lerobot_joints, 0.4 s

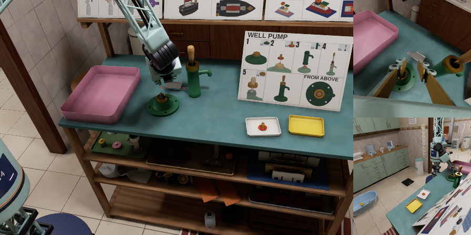R joints -32 52 109 77 41 23, 570 592 132, -24 59 -77, 89 46 7, 42. Torso joints 279. Base. Camera 981 -469 935, -25 69 -67, 96 25 -11
{"j1.pos": -32.2, "j2.pos": 52.0, "j3.pos": 109.0, "j4.pos": 77.1, "j5.pos": 40.5, "j6.pos": 23.0, "grip.pos": 24, "t1.pos": 279.0, "forward.pos": 0.0, "left.pos": 0.0, "turn_left.pos": 0.0}

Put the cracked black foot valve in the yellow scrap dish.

{"j1.pos": -32.1, "j2.pos": 49.6, "j3.pos": 122.0, "j4.pos": 110.2, "j5.pos": 38.8, "j6.pos": 9.9, "grip.pos": 24, "t1.pos": 279.0, "forward.pos": -0.1, "left.pos": 0.0, "turn_left.pos": 0.0}
